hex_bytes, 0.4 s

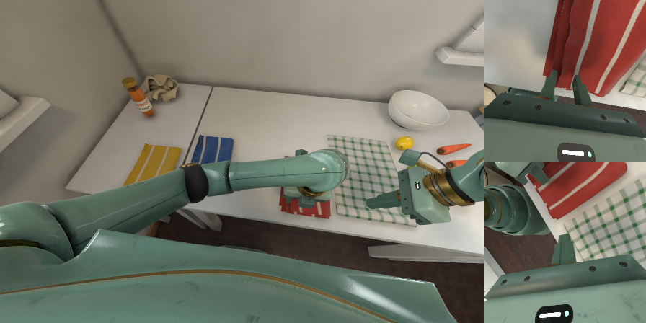R 336 413 114, -34 94 4, 45 12 89, 0. L 166 495 148, 1 100 0, 99 -1 -14, 31. Base. Head 8 60. Camera 527, 0 87 50, 100 0 0

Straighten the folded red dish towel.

800800800800800800FFF7DB82A896870801803B7D800800800800800
